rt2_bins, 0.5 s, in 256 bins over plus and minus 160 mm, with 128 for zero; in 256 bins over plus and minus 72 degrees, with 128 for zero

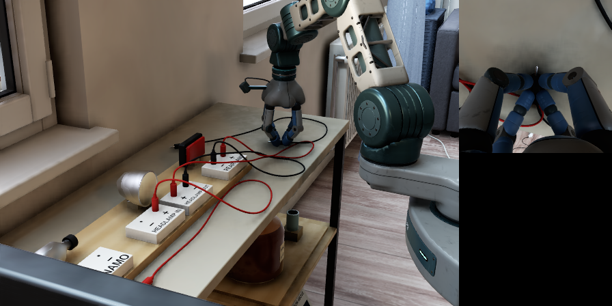R 382 -456 17, 0 0 -100, -75 -66 0, 14, tips 0 -18 157, 19 0 157, 0 15 155, -15 0 155. Base. Camera 517 1042 576, 0 -93 -37, -100 0 0

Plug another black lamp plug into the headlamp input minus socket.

0 176 125 132 128 128 128 255 128 129 127 127 128 127 128 127 128 128 128 129 128 128 128
